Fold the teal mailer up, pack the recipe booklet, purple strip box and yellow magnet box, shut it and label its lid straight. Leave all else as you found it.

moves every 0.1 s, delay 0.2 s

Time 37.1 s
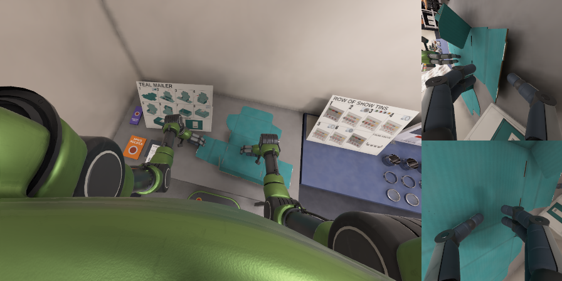C567 R554742332445583513419444518030t500477644i512524647m488524647e561652249 L485739345573564475440577521055t500536645i512465646m488465646e452651278

L526501492
Rt500468503 L536501489
L537499488
L531492490
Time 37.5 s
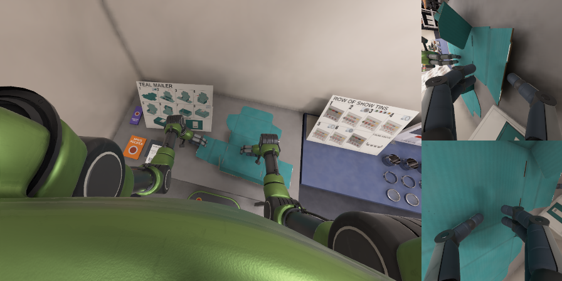C567 R554742332446583513419444518030t500477644i512524647m488524647e561652249 L489739344573564475440577521055t500536645i512465646m488465646e453652277

L523483492
L517476494
Rt500467503 L516473493
L518471492
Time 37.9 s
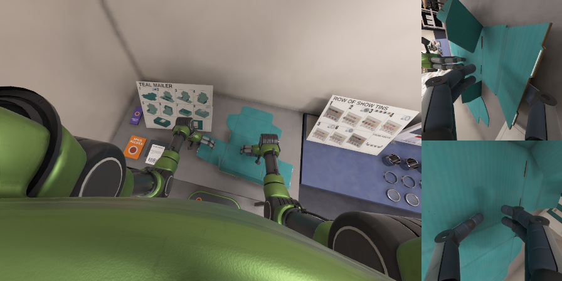C567 R554742332445583513419444518030t500477644i512524647m488524647e561652249 L500736340572564475439576521056t500537645i512465646m488465646e454652273

L522472490
Rt500467502 L526474488t500498500
L530477486t500497500
L533482484
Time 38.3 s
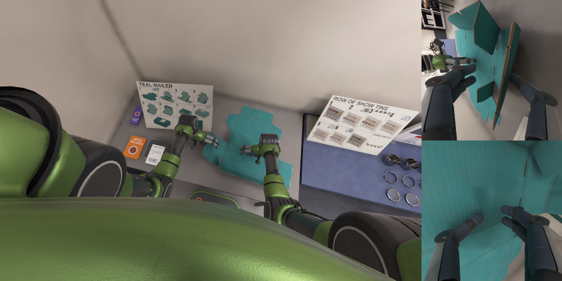C567 R554742332446583513419444518030t500477644i512524647m488524647e561652249 L506726337572565475439576521057t500538645i512465646m488465646e454653268

Rt500467502 L534486484
L535491484
L534495485t500499501
L534498485
